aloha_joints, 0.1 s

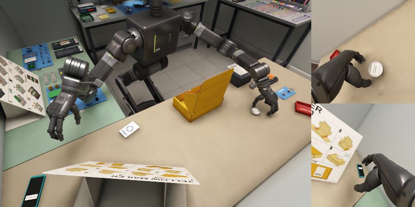R joints 1 54 57 119 25 -106 28, 295 -653 1013, 13 -22 -97, 48 -84 26, 77, tips 15 1 124, 24 93 125, 6 93 125, -10 40 66, -21 39 60. L joints 68 27 -56 66 38 -67 38, 685 209 815, 0 0 -100, -100 -8 0, 66, tips 15 -6 125, 24 -87 125, 6 -88 125, -10 -40 67, -22 -39 60. Torso joints 231. Base. Camera 773 -645 1524, -52 45 -73, 65 76 -1
[1.194, 0.466, -0.979, 1.160, 0.661, -1.177, 0.658, 0.69, 0.015, -0.006, 0.125, 0.024, -0.087, 0.125, 0.006, -0.088, 0.125, -0.010, -0.040, 0.067, -0.022, -0.039, 0.060, 0.023, 0.939, 0.988, 2.080, 0.431, -1.850, 0.490, 0.80, 0.015, 0.001, 0.124, 0.024, 0.093, 0.125, 0.006, 0.093, 0.125, -0.010, 0.040, 0.066, -0.021, 0.039, 0.060, 0.231, 0.000, 0.000, 0.000]

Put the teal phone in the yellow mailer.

[1.213, 0.469, -0.971, 1.172, 0.671, -1.204, 0.652, 0.69, 0.015, -0.006, 0.125, 0.024, -0.087, 0.125, 0.006, -0.088, 0.126, -0.010, -0.040, 0.067, -0.021, -0.039, 0.060, 0.023, 0.939, 0.988, 2.079, 0.431, -1.849, 0.490, 0.80, 0.015, 0.001, 0.124, 0.024, 0.092, 0.125, 0.006, 0.093, 0.125, -0.010, 0.040, 0.066, -0.020, 0.039, 0.060, 0.232, 0.000, 0.000, 0.000]
